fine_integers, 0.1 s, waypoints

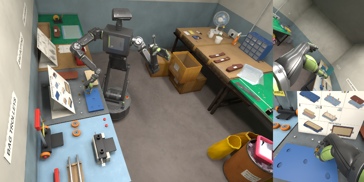R 558 -136 75, 49 21 -85, 38 -92 -1, 4, tips 15 34 124, 16 62 125, 7 45 63, -10 43 56, -22 41 51. L 472 441 590, 99 -12 8, -10 -97 -22, 96, tips 15 12 123, 21 -106 124, 4 -106 125, -13 -107 122, -28 -104 102. Base. Camera 1685 335 1332, -72 -1 -70, -16 98 15
55780,-13608,7481,-28537,-5668,-8220,400,1524,3433,12374,1556,6184,12482,665,4483,6275,-997,4284,5593,-2180,4119,5096,47235,44081,59016,-20502,3576,-22485,9600,1503,1196,12310,2112,-10564,12424,398,-10618,12530,-1256,-10691,12154,-2815,-10437,10222,0,0,0

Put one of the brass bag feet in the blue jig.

63690,-8314,7971,-27469,-8214,-8012,0,1628,4646,11954,1752,4913,12084,663,4491,6270,-1009,4317,5580,-2103,4025,5176,47169,44049,58995,-20474,3592,-22493,9600,1501,1195,12310,2112,-10563,12425,398,-10616,12531,-1257,-10692,12153,-2816,-10436,10223,-1,-4,0
